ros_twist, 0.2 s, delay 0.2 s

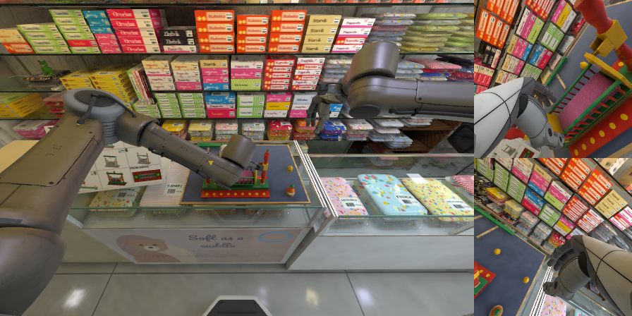R 616 -268 1181, -1 0 -100, 100 0 -1, 33, tips 15 26 134, 26 75 136, 6 75 135, -11 44 71. L 579 54 1003, 3 38 -93, -100 0 -3, 67, tips 12 -9 134, 26 -92 135, 7 -93 136, -11 -44 68. Base. Head 0 43. Camera 139 -2 1476, 73 0 -68, 0 -100 0

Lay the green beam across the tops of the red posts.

right_twist: {linear: {x: 0.000, y: 0.000, z: 0.000}, angular: {x: 0.00, y: 0.00, z: 0.00}}
right_gripper: {position: 0.033}
right_thumb: {thumb_x: 0.000, thumb_y: 0.000, thumb_z: 0.000}
right_index: {index_x: 0.000, index_y: 0.000, index_z: 0.000}
right_middle: {middle_x: 0.000, middle_y: 0.000, middle_z: 0.000}
right_ring: {ring_x: 0.000, ring_y: 0.000, ring_z: 0.000}
left_twist: {linear: {x: 0.001, y: 0.000, z: 0.077}, angular: {x: 0.00, y: 0.00, z: 0.00}}
left_gripper: {position: 0.068}
left_thumb: {thumb_x: 0.000, thumb_y: 0.000, thumb_z: 0.000}
left_index: {index_x: 0.000, index_y: 0.000, index_z: 0.000}
left_middle: {middle_x: 0.000, middle_y: 0.000, middle_z: 0.000}
left_ring: {ring_x: 0.000, ring_y: 0.000, ring_z: 0.006}
cmd_vel: {linear: {x: 0.000, y: 0.000}, angular: {z: 0.00}}
head: {pan: 0.00, tilt: 0.00}
